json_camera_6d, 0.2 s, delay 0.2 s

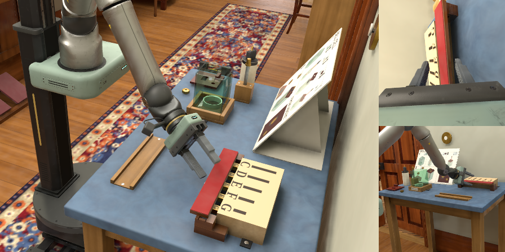R 44 96 1005, 57 77 -31, -50 62 61, 52. Camera 1493, 7 -84 -54
{"arm": {"position": [0.044, 0.096, 1.005], "rotation": [-0.654, 0.188, -0.733, -0.503, 0.616, 0.606], "gripper": 0.052}}

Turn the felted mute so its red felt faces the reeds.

{"arm": {"position": [0.042, 0.095, 1.007], "rotation": [-0.676, 0.210, -0.706, -0.419, 0.679, 0.603], "gripper": 0.052}}
